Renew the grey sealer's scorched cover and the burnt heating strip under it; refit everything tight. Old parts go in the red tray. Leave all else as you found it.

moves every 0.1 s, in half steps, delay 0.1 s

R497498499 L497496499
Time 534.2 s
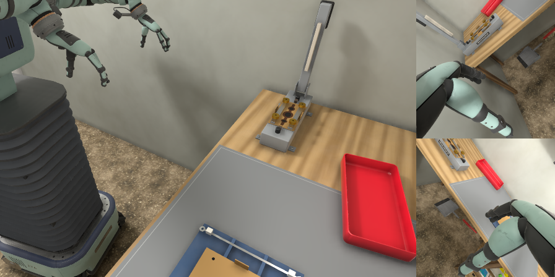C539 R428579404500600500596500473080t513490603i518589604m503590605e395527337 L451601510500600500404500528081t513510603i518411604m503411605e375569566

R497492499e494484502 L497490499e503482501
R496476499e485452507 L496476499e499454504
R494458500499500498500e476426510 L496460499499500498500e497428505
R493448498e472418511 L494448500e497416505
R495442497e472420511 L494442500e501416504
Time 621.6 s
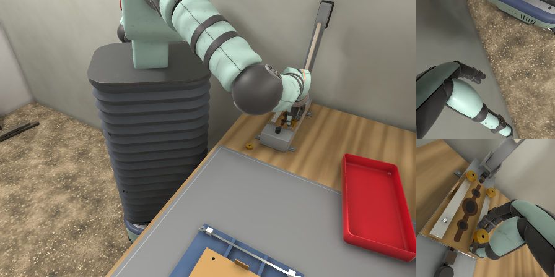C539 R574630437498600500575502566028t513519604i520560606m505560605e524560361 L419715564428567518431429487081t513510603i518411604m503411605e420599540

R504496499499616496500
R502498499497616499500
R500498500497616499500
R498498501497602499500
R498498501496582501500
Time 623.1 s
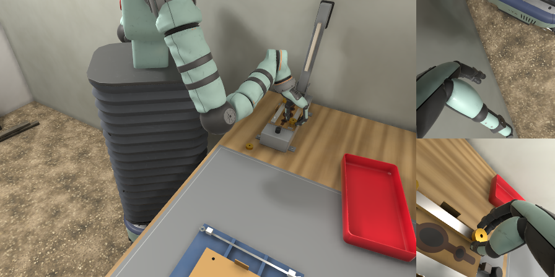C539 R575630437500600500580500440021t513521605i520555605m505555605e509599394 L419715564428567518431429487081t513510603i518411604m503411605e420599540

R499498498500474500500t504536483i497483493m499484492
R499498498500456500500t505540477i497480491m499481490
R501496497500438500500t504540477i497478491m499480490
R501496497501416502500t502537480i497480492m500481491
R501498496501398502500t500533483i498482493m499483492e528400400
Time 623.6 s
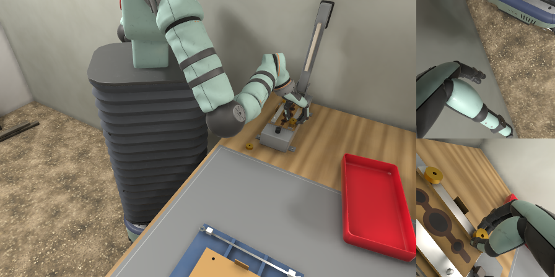C539 R575630437500600499597500477015t517526604i517553605m506554604e513590381 L419715564428567518431429487081t513510603i518411604m503411605e420599540

R499498496503390501500t497529486i502484494m499486494
R499496496503388501500t492522491i504487496m502491496
R499498496501390502500t489515494i502491497m502494497
R499498498503394501500t489510497i499495499m500495499e559394487
R503498497502404499500t493506498i499498499m500496499
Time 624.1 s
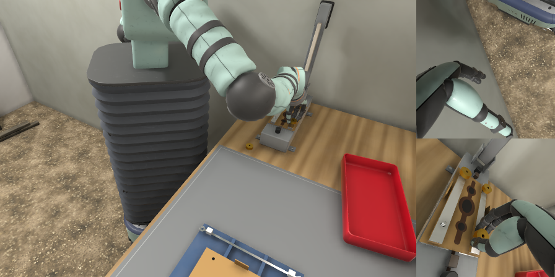C539 R574630437499600499570501571015t514526604i521552605m505556605e522564362 L419715564428567518431429487081t513510603i518411604m503411605e420599540

R508496493501416497500t498506498i499500500
R509496495500418500500m500494498e528494522
R508498497501406502500t499510497i499495499m500492497
R504498501503394501500t500518494i498489497m499489496
R503496501503388501500t502526490i497484495m499485494
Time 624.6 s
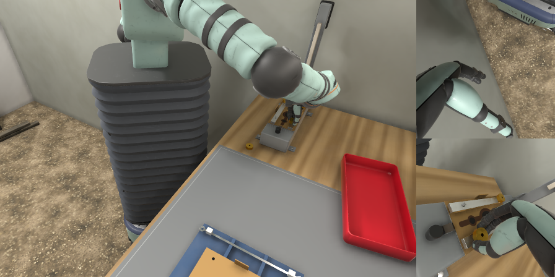C539 R575630436500600499492501600017t512525604i521555605m505555605e533554366 L419715564428567518431429487081t513510603i518411604m503411605e421599540

R501496502500388500500t502526489i497484494
R501496504500388500500t502525490m500485494
R501496502500388500500t502523491i498486495m500486495
R501496502500388500500t502521492i498488496m500488495e547494584
R501496502498390501500t502517494i498490497m500491496
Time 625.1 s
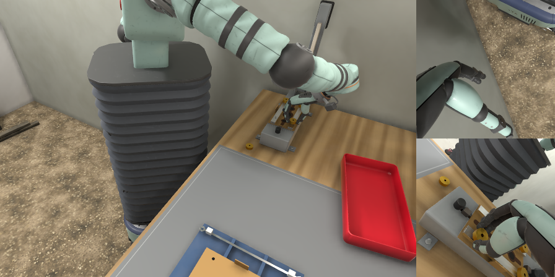C539 R575630436500600501410500543016t511525604i521553605m505554605e544559385 L419715564428567518431429487081t513510603i518411604m503411605e420599540

R501496502498408501500t501513496i498492497m500493497
R499496503499430498500t501510497i499494498m500494498
R498496501499462498500t501508498i499494498m500495498
Rt501508498m500494498
R500498500498498501500t500510498
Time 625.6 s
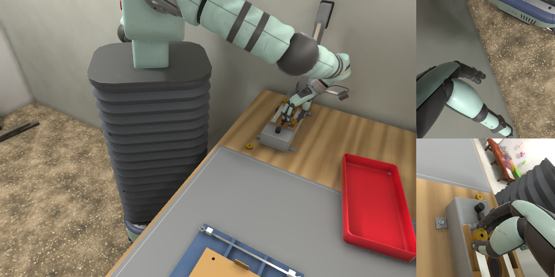C539 R575630436500600500402500481017t512524604i521554605m505555605e550558397 L419715564428567518431429487081t513510603i518411604m503411605e420599540

hold
Rt501512497i498493498m500493498
Rt501509497i499494498m500495498
R500496500500508500500t500502499i500498499m500498499
R498496501502520499500t500499500i500501500m500501500
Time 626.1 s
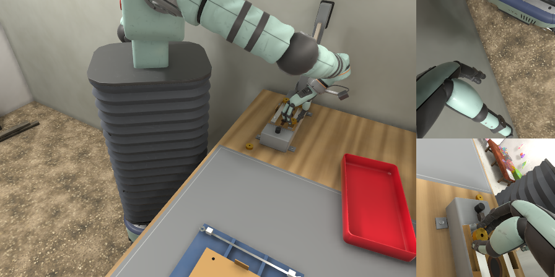C539 R575630436500600500402500482017t512524604i521554605m505555605e550558398 L419715564428567518431429487081t513510603i518411604m503411605e420599540

R498498501502542499500t500498500i500501500m500501500
R500498500500564500500t500498500i500502500m500502500
R498498501500588500500t500497500i500502500m500502500
R498496501500606500500t500497500i500503500m500503500
R499496498500614500500e458496417
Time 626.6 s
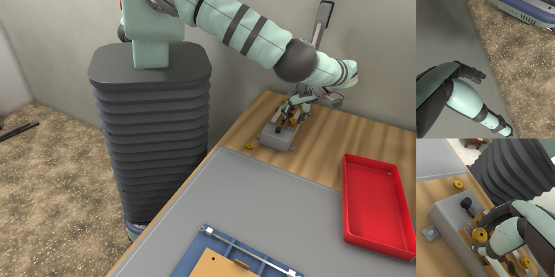C539 R575630437500600499413500549025t511520604i521558605m505558606e545559386 L419715564428567518431429487081t513510603i518411604m503411605e420599540

R499498496502614499500t501499500i499502500
R497498499502614499500t501499500
R497496499502614499500
R497496499502610499500e460468442
R500498500499604498500
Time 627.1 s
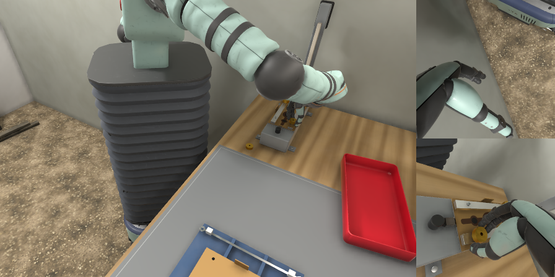C539 R575630436500600499492501600028t512519604i520559605m505560606e534556369 L419715564428567518431429487081t513510603i518411604m503411605e420599540

R499498503499594498500e480476471
R494496506504582499500e460530475
R495496504504580499500e441572482
R498498501500594500500
R501498497499610498500
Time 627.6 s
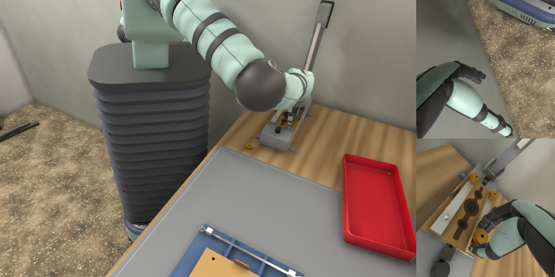C539 R574630437499600500569501572028t512519604i520560605m505560606e525558361 L419715564428567518431429487081t513510603i518411604m503411605e420599540

R504496499499616496500
R503496501497616499500
R501498502497616499500
R501498502497612499500
R498498501496596499500
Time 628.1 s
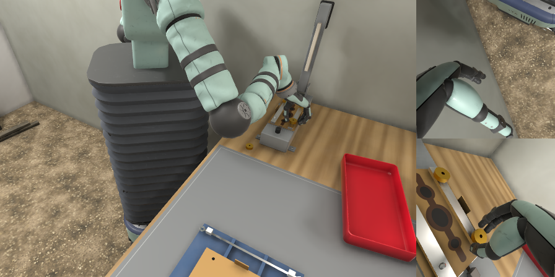C539 R575630436500600502596501473028t512519604i520560605m505560606e515585375 L419715564428567518431429487081t513510603i518411604m503411605e420599540

R496500501496574501500
R496500501496542501500
hold
hold
hold
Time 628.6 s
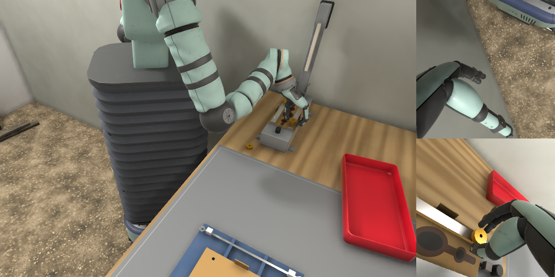C539 R575630436500600500575500433028t512519604i520560605m505560606e509600396 L419715564428567518431429487081t513510603i518411604m503411605e420599540

R500498500500498500500t500502500i500497500m500497500
R501498502500496500500t500505500i500495500m500494500
R499498503500492500500i500495500
R498496501500490500500t500504500i500496500
R499498498500484500500t501507498i499496499m500495498
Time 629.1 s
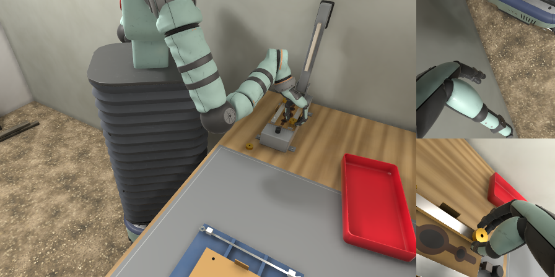C539 R575630437500600500577500437021t512522604i520555606m505556606e509599395 L419715564428567518431429487081t513510603i518411604m503411605e420599540

R499498498500474500500t503525491i498487496m500487494
R499496498500456500500t505538480i497480491m499480489e522458432
R500496500500438500500t504536481m499482490
R501496497503416501500t502534483i498482492m499482491
R501496497503396501500t501531485i498484494m499483492
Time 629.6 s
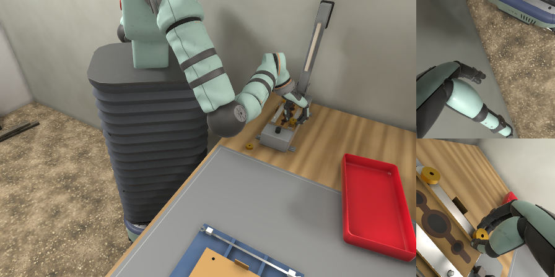C539 R575630437500600500598500482015t516525604i520552604m505553604e515586376 L419715564428567518431429487081t513510603i518411604m503411605e420599540

R501496497500388500500t499528488i498487496m499485494
R499496498500388500500t499524490i497491497m497488495
R499498498501390502500t498517494i498494498m498491496
R499498498503392501500t497511497i499496499m500493498e559388482
R501496497503402501500t498507498i499498499m500495498
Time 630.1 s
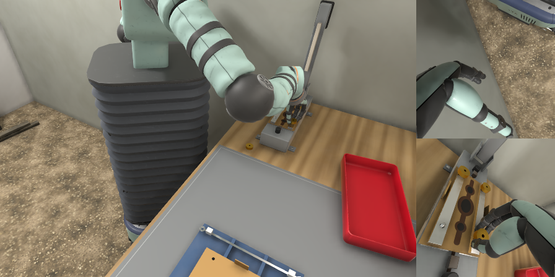C539 R574630437499600499572501570016t513525604i520552605m505555605e521565362 L419715564428567518431429487081t513510603i518411604m503411605e420599540

R507496496502416499500
R507496496500418500500t499507498m500494498e528492522
R504496499500406500500t498512496i499494498m500491497
R502496499503392501500t499520493i498488496m499487495
R503496501503386501500t501527489i497484495m499484493
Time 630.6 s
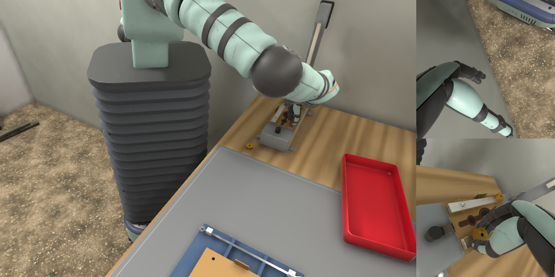C539 R575630436500600499494501600017t513525604i521555605m505555605e532553366 L419715564428567518431429487081t513510603i518411604m503411605e421599540

R501496502501386502500t502527488
R501496502500386500500
R501496502500386500500t501525490e551500584
R499496503498386501500t500522491i498487495m501487494
R499496503498390501500t500519493i499489496m501489495
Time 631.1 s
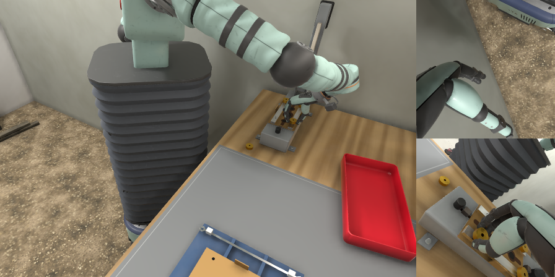C539 R575630436500600501410500543016t513525604i520554605m504554605e545558385 L419715564428567518431429487081t513510603i518411604m503411605e421599540

R501496502500408500500t499515495i499492497m501491497
R500496500499430498500t499512496i499493498m500493497
R498496501497462499500t499510498i498494499m500493498
Rt500509498m500494498
R500496500500498500500t500511497m500493497
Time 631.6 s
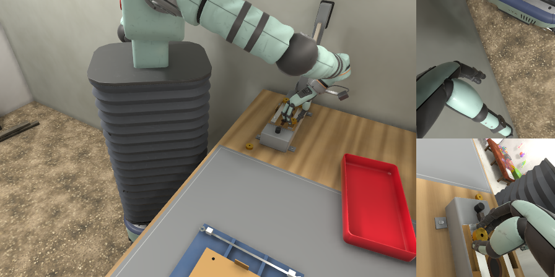C539 R575630436500600500402500481017t512524604i521554605m505554605e550558398 L419715564428567518431429487081t513510603i518411604m503411605e421599540

Rt500510497i499494498m500493498
Rt500508498i499495498m500494498
Rt500506499i499496499m500496499
R500496500500508500500t500502500i500499500m500499500
R500496500500520500500t500499500i500501500m500501500
R500498500500542500500t500499500i500501500
R498498501500564500500t500498500i499502500m500501499
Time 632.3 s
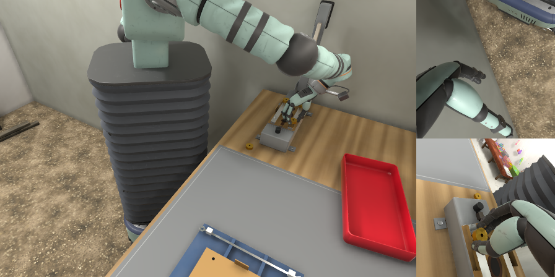C539 R575629436500600500401500488019t512523605i521555606m505556606e550558397 L419715564428567518431429487081t513510603i518411604m503411605e421599540

R498498501500590500500t500497500i499502500m500502499
R499496498500608500500t500496500i500503500m500504500e469496426
R499496498500614500500t500497500i500503500m500503500
R497498499500614500500t500499500i500503500
R497496499502616499500t501500500i500501500
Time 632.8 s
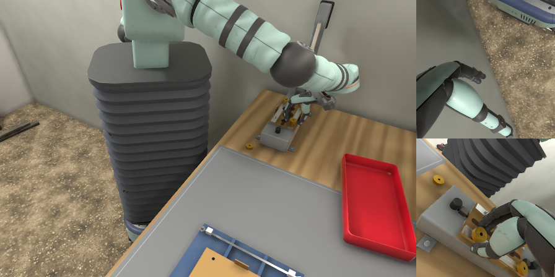C539 R575630437500600499426500567027t512519605i520559606m505560606e543558382 L419715564428567518431429487081t513510603i518411604m503411605e420599540

R497496499501614497500e448478425
R497498499501608497500
R497498499500600500500
R498498501500592500500
R496496506502580499500e467516477
